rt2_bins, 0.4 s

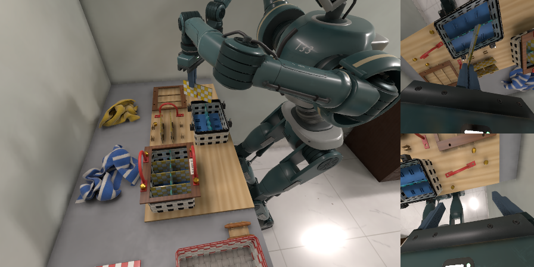R 297 -292 206, 0 0 -100, 0 -100 0, 110. L 412 -105 222, 0 0 -100, 61 80 0, 2. Base. Camera 474 541 614, -10 -69 -72, -99 14 0

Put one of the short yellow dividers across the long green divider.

0 128 128 128 128 128 128 0 114 124 122 128 129 184 255 128 128 128
